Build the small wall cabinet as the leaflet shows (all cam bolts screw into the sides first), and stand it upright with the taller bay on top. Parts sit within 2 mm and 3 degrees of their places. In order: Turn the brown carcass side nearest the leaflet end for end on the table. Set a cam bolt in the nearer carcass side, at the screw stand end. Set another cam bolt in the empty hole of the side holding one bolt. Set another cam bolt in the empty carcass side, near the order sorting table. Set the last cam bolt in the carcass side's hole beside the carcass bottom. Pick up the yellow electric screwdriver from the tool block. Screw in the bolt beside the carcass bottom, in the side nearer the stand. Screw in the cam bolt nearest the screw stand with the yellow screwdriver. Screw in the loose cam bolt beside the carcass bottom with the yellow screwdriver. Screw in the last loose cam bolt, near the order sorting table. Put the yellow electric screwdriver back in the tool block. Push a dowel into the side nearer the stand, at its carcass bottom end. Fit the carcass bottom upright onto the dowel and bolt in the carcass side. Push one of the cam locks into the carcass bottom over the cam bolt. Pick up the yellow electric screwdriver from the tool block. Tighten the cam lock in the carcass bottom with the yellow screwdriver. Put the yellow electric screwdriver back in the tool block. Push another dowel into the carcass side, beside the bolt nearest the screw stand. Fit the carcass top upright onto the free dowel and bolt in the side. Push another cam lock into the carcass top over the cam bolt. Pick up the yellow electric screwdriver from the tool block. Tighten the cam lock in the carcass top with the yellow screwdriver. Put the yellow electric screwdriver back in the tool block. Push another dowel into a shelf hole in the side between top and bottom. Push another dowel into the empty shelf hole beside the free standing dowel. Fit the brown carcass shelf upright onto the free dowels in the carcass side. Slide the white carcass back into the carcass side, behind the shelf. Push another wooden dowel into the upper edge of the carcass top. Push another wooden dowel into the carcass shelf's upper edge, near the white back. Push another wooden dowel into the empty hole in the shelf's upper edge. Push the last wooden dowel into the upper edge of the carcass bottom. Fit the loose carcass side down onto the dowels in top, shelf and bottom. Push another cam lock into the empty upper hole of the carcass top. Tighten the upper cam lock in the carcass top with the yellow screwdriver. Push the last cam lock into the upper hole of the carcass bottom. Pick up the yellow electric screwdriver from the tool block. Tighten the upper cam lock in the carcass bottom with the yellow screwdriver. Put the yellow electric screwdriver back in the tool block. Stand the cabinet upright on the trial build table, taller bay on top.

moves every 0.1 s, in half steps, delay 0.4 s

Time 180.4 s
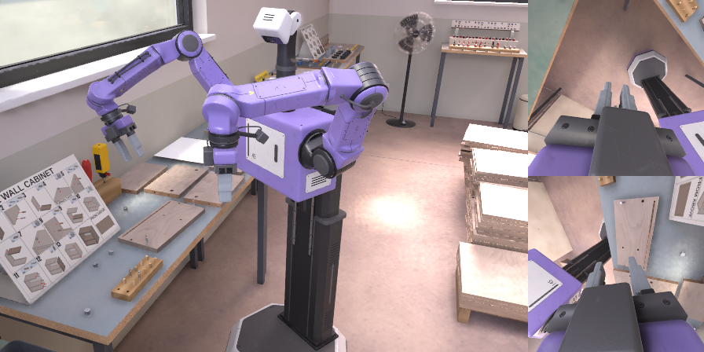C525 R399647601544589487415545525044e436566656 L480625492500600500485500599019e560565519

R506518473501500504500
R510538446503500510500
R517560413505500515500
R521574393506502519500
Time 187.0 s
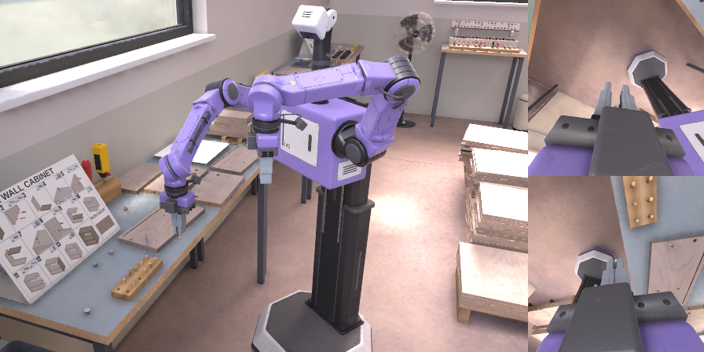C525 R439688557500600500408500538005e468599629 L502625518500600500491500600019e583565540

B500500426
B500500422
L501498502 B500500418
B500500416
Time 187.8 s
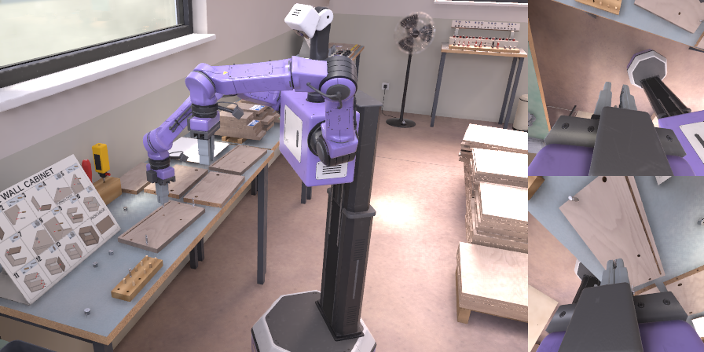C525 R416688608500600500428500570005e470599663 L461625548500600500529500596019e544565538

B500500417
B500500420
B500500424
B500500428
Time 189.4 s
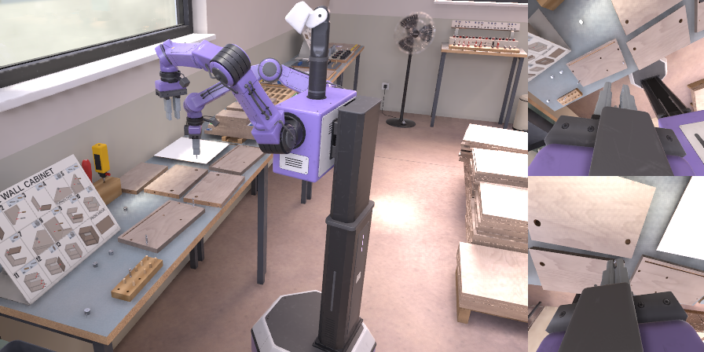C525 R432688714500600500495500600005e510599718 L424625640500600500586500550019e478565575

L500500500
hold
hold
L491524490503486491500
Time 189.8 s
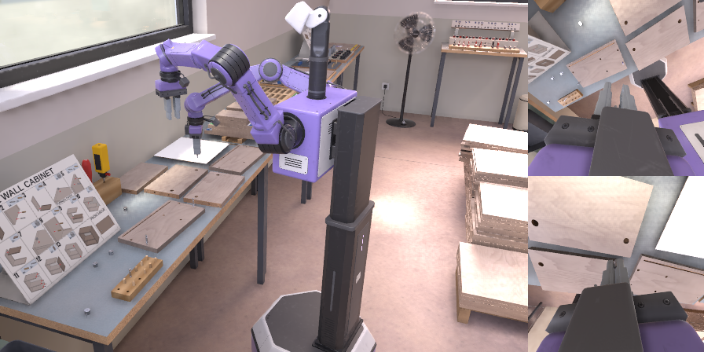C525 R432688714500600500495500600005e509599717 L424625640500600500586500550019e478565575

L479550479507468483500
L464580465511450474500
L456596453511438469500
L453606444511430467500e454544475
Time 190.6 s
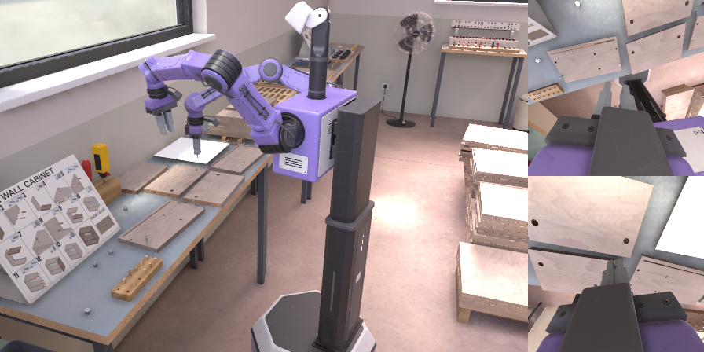C525 R432688714500600500495500600005e509599717 L418639633515599509566484573019e473569574

L460604399496422482500
L465600389493424485500e489536464
L470594384490426488500e491534465
L475588376489428491500
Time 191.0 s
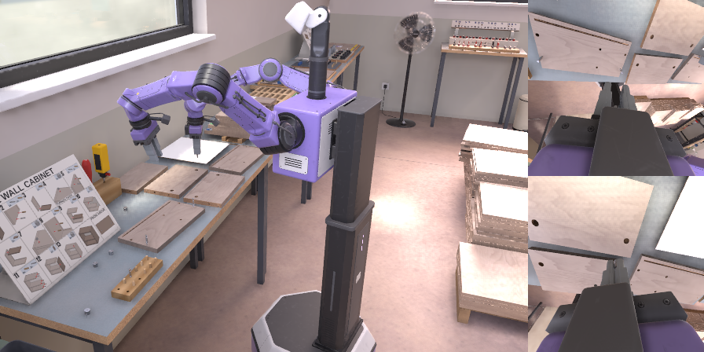C525 R432688714500600500495500600005e509599717 L410657621524595522523473593019e466577569

L480582370486430494500
L486574364482432495500
L491568358480434496500
L496560354477436499500e499504498
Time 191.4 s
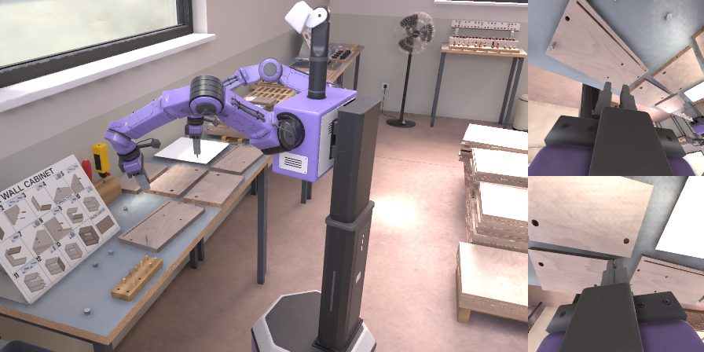C525 R432688714500600500495500600005e509599717 L404677598520594529471477593019e463585562

L503554350475440501500e497500505
L508542346473442502500
L512534345472444505500
L517524348472448505500
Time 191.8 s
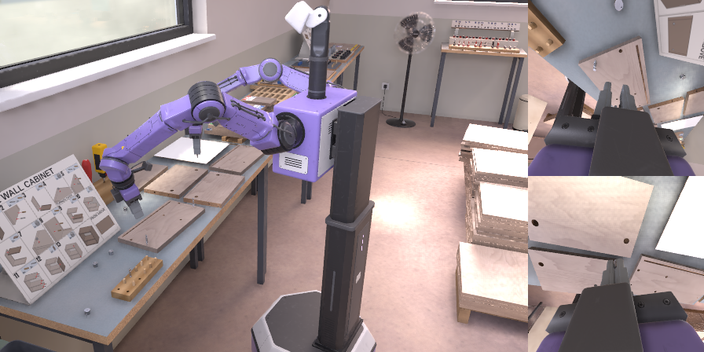C525 R432688714500600500495500600005e509599717 L402688577513596526439487578019e463587559

L520516357472452505500
L519508381476462503500
L516502411480472504500
L509498449
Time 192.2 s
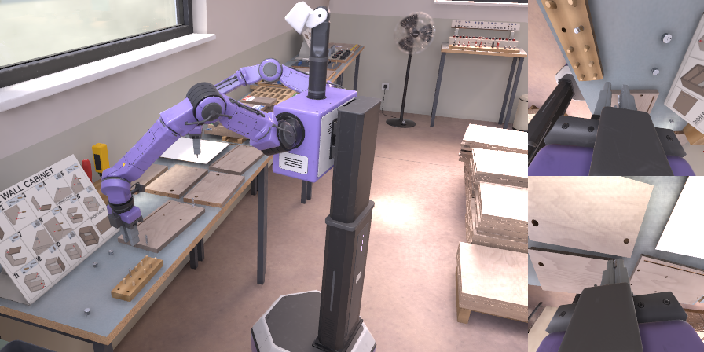C525 R432688714500600500495500600005e509599717 L404697547504599513413497550019e463588559

L504498478494494502500
hold
L500500500
hold
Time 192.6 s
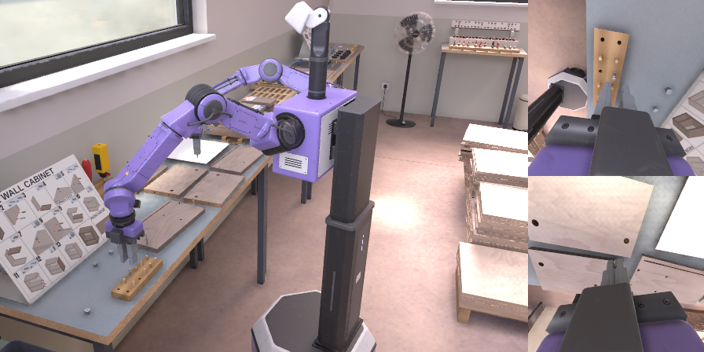C525 R432688714500600500495500600005e509599717 L407698530500600501405500532019e463588559

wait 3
L501498502
hold
hold
L501514502
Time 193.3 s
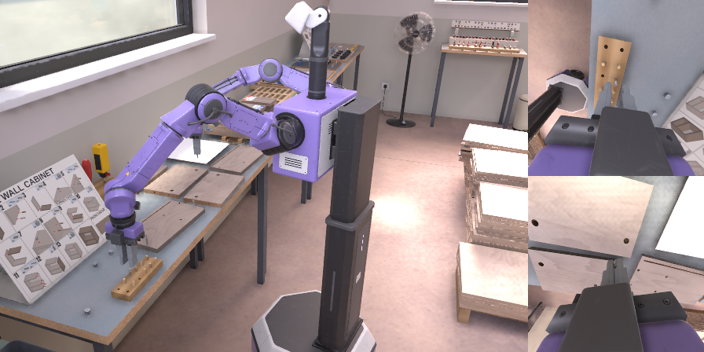C525 R432688714500600500495500600005e509599717 L407698529500600500405500532019e463588559

L500528500498498501500
L502536499
L500534500
L500530500
L500526500500500500500
L500516500
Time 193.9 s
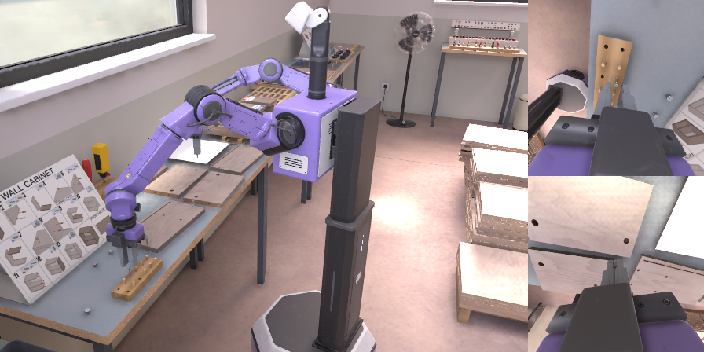C525 R432688714500600500495500600005e509599717 L407700529500600500405500531019e462589559

hold
hold
L502500499500500500481
hold
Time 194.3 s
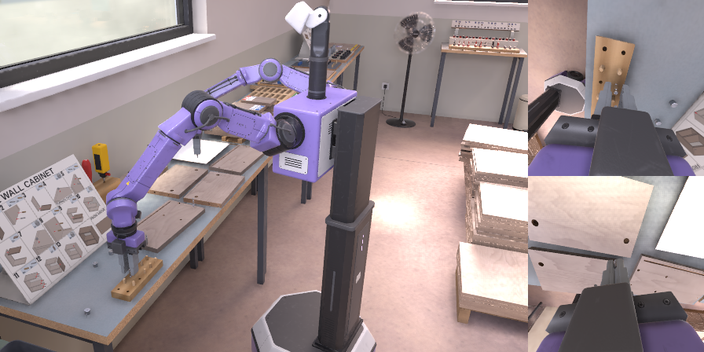C525 R432688714500600500495500600005e509599717 L407706529500600500405500531019e460592558

hold
hold
hold
hold
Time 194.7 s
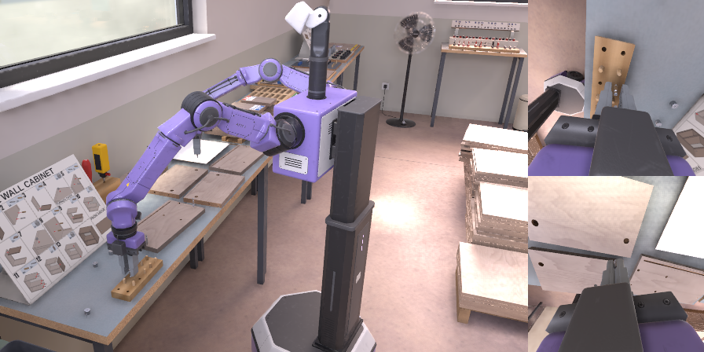C525 R432688714500600500495500600005e509599717 L407706529500600500405500531005e460593558

L501466502e513480500
L499428503e523456512
L498384507500502500500e525432534
L502368518e521424560
L503382558501502497500e518424578
L507416601503500495500
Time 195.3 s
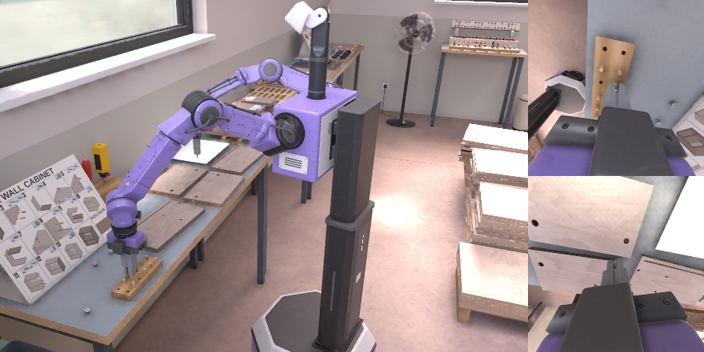C525 R432688714500600500495500600005e509599717 L407704529500600500405500531005e461592558

L512460637503502495500
L517492652503502495500
L525510658501504496500
L527514659501504497500
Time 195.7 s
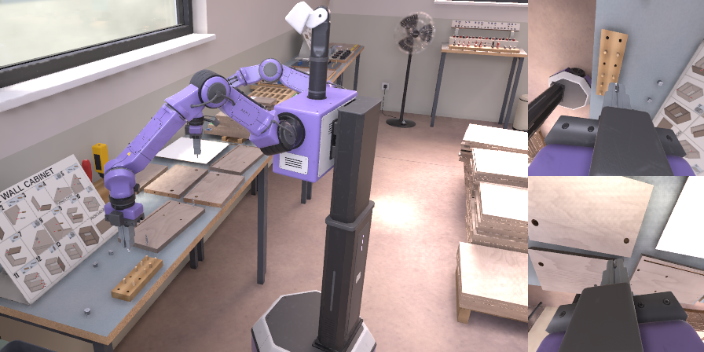C525 R432688714500600500495500600005e509599717 L407683534500600500405500532005e465580566

L531514658501506497500
L531512658501506497500
L533512657499508498500
L535512657499508498500
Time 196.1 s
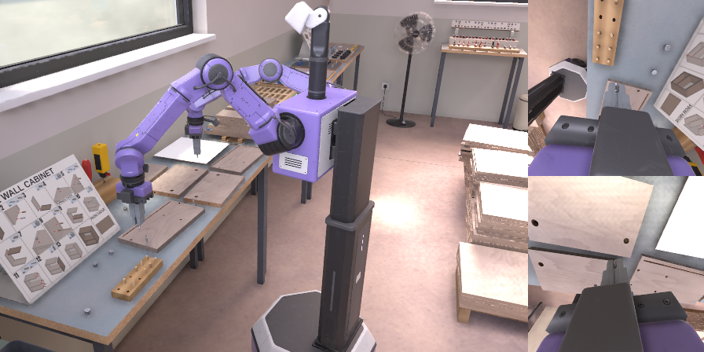C525 R432688714500600500495500600005e509599717 L410681560502600500406502533005e467571581

L537512656500508500500e520490577
L537512656500508500500e524494576
L539512656500510500500e526498576
L540512655500512500500e527504580
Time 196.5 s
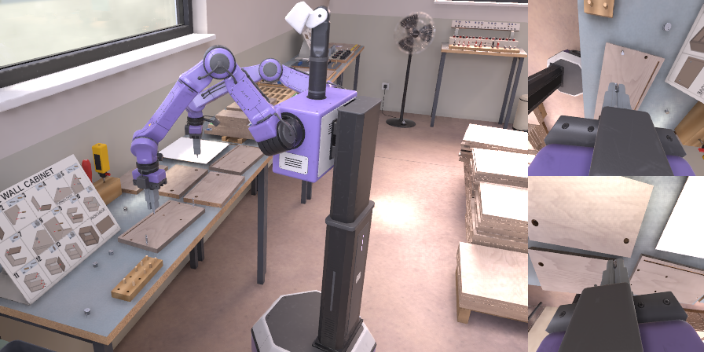C525 R432688714500600500495500600005e509599717 L415683587503600499407503537005e469567596

L543512656501512502500e531506578
L545512656501512502500e530508570
L551514654503512501500e531510564
L554512651503514501500e530514562
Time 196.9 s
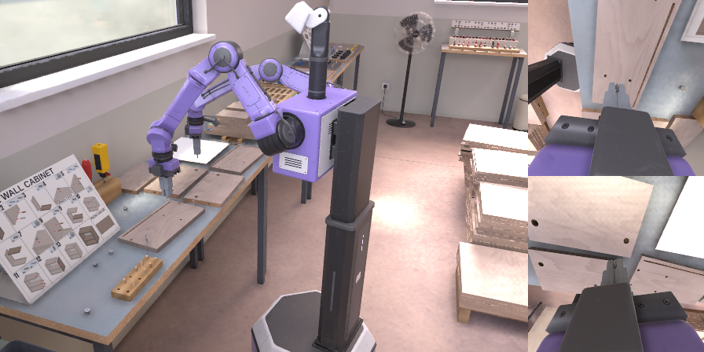C525 R432688714500600500495500600005e509599717 L421685614503600498409504542005e473566611

L556512644504514501500e531514557
L557512635504514501500e521512541
L552510612504512501500e510510524
L543506583504510501500e507506515
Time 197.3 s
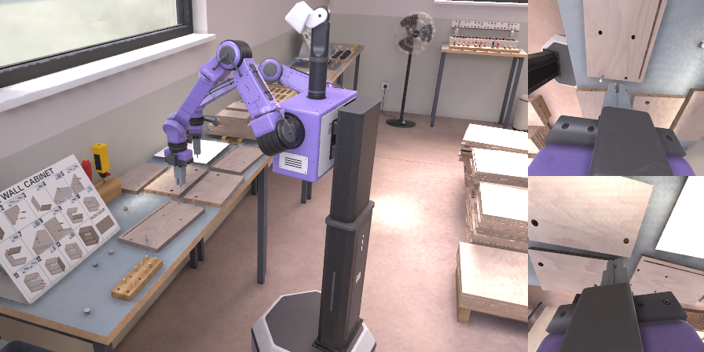C525 R432688714500600500495500600005e509599717 L429687640502600497412503548005e479567624

L528504548e504502507
hold
hold
hold
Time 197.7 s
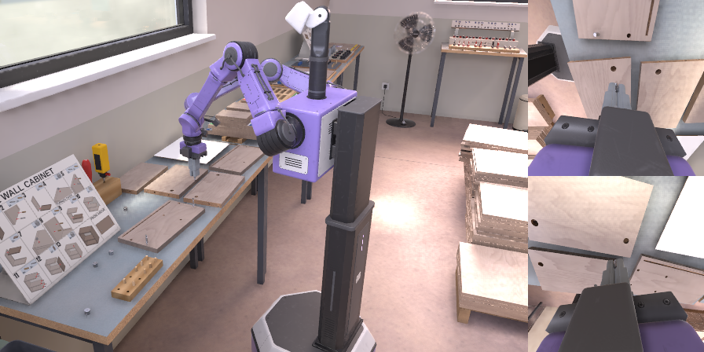C525 R432688714500600500495500600005e509599717 L438689662500600499416501555005e483570633

hold
B500500496
B500500486
B500500472
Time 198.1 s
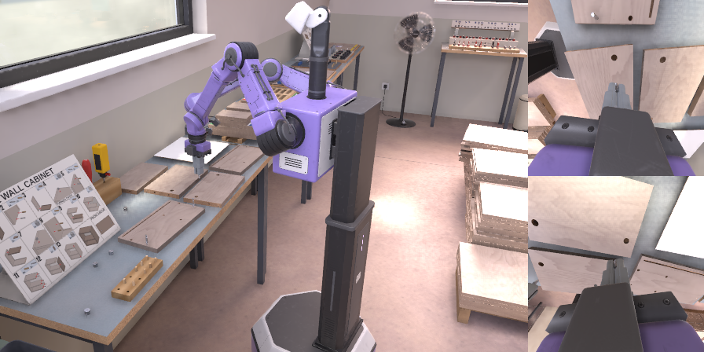C525 R432688714500600500495500600005e509599717 L440689666500600500417500556005e484570634

R501500504 L501498504 B500500457
B500500444
R504500505 B500500433
B500500427
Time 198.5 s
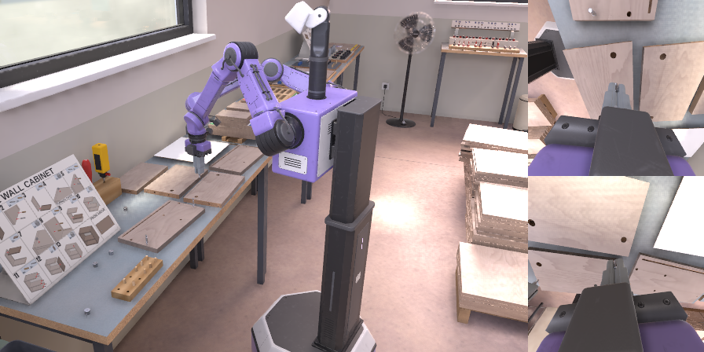C525 R434688717500600501498499600005e510599718 L441689669501600500419500558005e483570635

L503500501 B500500424
B500500424
B500500427
L500500500 B500500434
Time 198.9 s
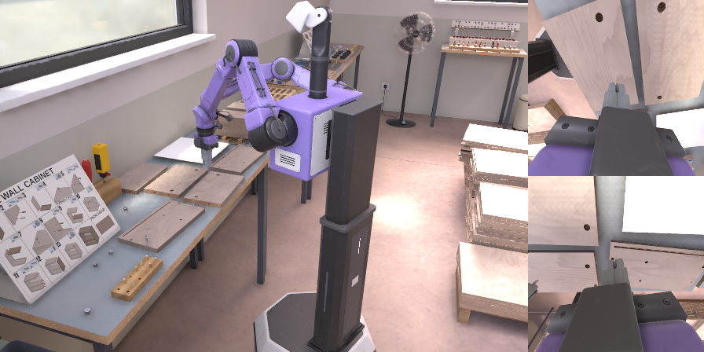C525 R451688740500600500517500599005e527599727 L449689692501600500431501573005e484570650

B500500443
B500500455
L497500497 B500500469
R497498497 B500500485
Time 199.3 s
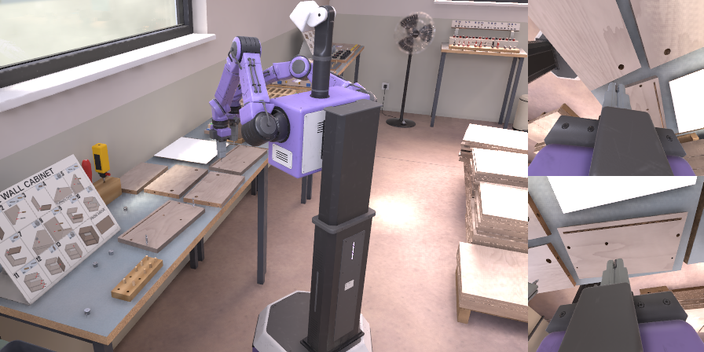C525 R472688758500600500535500594005e542599731 L460689711500600500446501584005e487570662

R495500497 L496500495
L497500497
R497500499
hold
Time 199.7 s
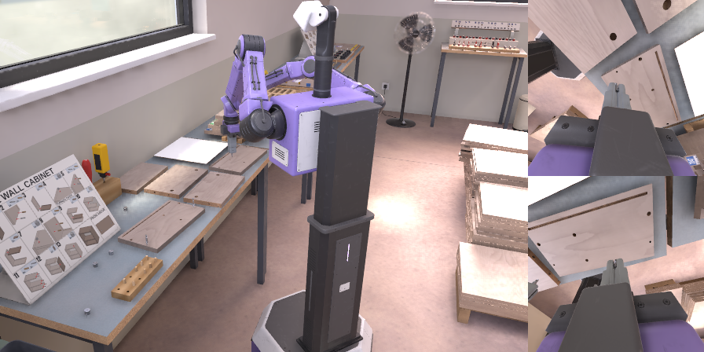C525 R487688768500600500546500589005e554599732 L469689723500600500457501590005e490570672

hold
L500522500
L499544498
L499556498
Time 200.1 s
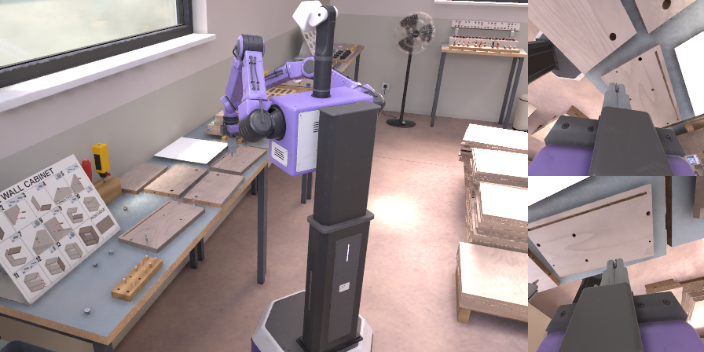C525 R486688767500600500546500589005e555599732 L469689722501600500457500590005e490570672

L500550500
L500532500
hold
hold
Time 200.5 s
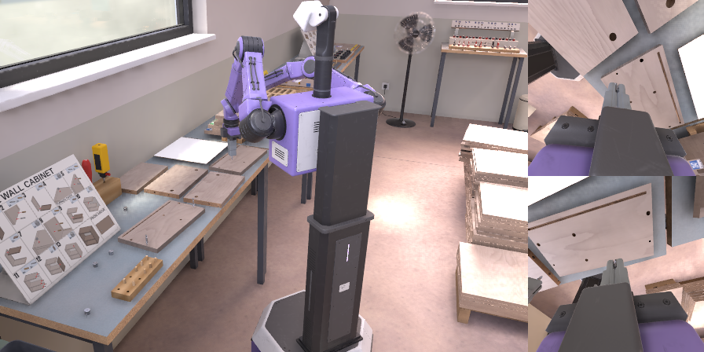C525 R486687767500600500546500589005e555599732 L469694722501600500457501590005e490572674

hold
L500500500
hold
L501508502
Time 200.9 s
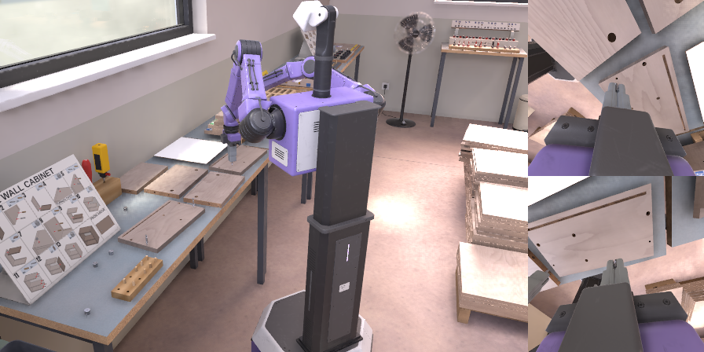C525 R486688767500600500546500589005e555599732 L469699722500600500457500590005e488575678

L501522502501500502500
L501530502
L499530503
L499522503
R500500500 L500516500
